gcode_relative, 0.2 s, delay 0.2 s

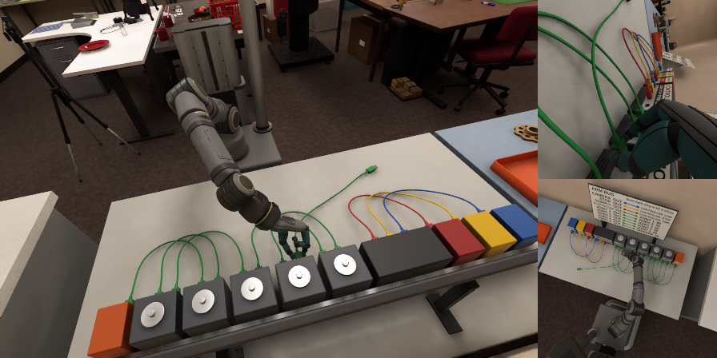R 615 115 54, 51 1 -86, 0 100 1, 6, tips 13 26 104, 13 51 106, 6 37 56. Base. Camera 882 35 611, -68 9 -72, 22 97 -9

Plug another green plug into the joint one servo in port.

G91 G1 X0.4 Y0.5 Z-0.5 A0.0 B0.0 C0.0 S0.0
